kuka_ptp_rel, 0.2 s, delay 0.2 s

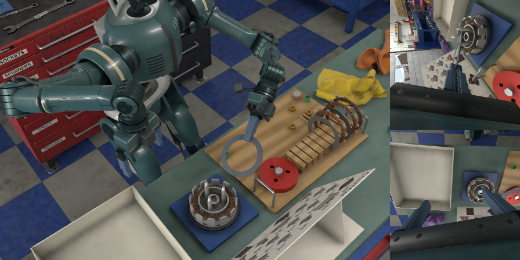R joints -7 118 26 105 -58 99 -155, 360 -389 1187, 0 0 -100, 0 100 0, 110. L joints 63 18 -56 92 85 -55 56, 505 -105 1076, 14 -87 -48, 11 49 -86, 1. Torso joints 416. Base. Camera 902 -828 2032, -43 51 -74, 81 59 -6

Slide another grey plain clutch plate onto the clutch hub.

L: PTP_REL {A1 -5.78, A2 -5.57, A3 0.87, A4 -4.85, A5 3.34, A6 5.55, A7 -7.20}
L: GRIP(0.0)
